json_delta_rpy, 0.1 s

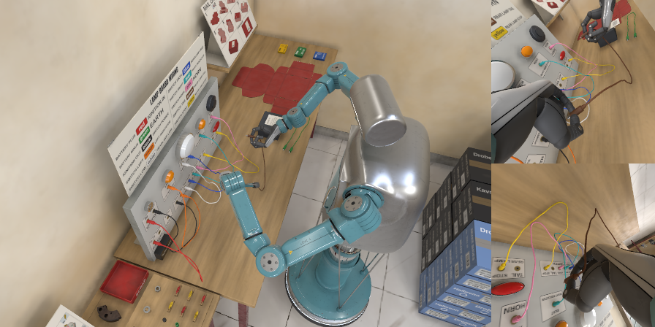R 528 -162 209, 99 13 -4, -12 70 -70, 1, tips 18 35 106, 19 56 109, 7 45 62. L 515 132 190, 0 0 -100, -62 78 1, 0, tips 18 -36 105, 19 -56 107, 6 -45 63. Base. Camera 200 877 1329, 20 -61 -77, -95 -32 0

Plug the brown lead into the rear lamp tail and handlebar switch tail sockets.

{"right": {"position": {"x": 18.8, "y": -5.6, "z": -16.6}, "rotation": {"roll": -0.1, "pitch": 0.3, "yaw": -1.4}, "grip": 0.00}, "left": {"position": {"x": 5.4, "y": -27.0, "z": -0.2}}}
